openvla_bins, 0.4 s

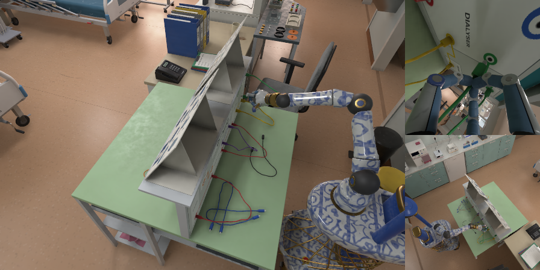R 272 -222 1467, -53 -20 83, -16 -93 -32, 1, tips 0 -8 133, 6 4 127, -8 7 134. Base. Camera 1185, 0 -66 -75

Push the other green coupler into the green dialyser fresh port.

126 128 129 127 134 137 0 128 128 128 128 128 128 128 128 128 128 128 128
